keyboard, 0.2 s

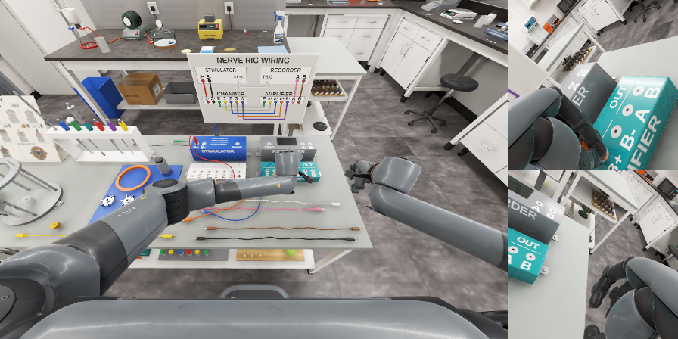R 350 521 346, 1 100 0, 34 0 94, 9, tips 18 28 107, 26 64 109, 6 44 74, -13 41 66. L 161 599 475, -3 98 18, -47 14 -87, 0, tips 13 -42 122, 23 -46 121, 6 -60 126, -14 -43 56. Base. Head 0 52. Camera 664, 0 79 62, 100 0 0

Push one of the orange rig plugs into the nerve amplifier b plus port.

R> x1 L> r9 thumb -2 25 9 index 2 -19 6 middle 0 -18 6 ring 0 1 5
